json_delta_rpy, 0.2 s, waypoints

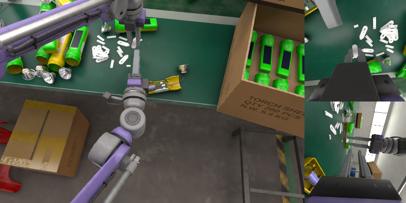R 472 522 91, 24 96 -10, 1 10 99, 18. L 479 614 54, 0 0 -100, -92 39 0, 16. Camera 412 106 677, 11 39 -91, 97 -23 2

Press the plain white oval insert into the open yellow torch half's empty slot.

{"right": {"position": {"x": 0.7, "y": 25.1, "z": -8.6}, "rotation": {"roll": 4.9, "pitch": -0.3, "yaw": -0.8}}, "left": {"position": {"x": 5.9, "y": -8.3, "z": 30.0}, "grip": 0.13}}
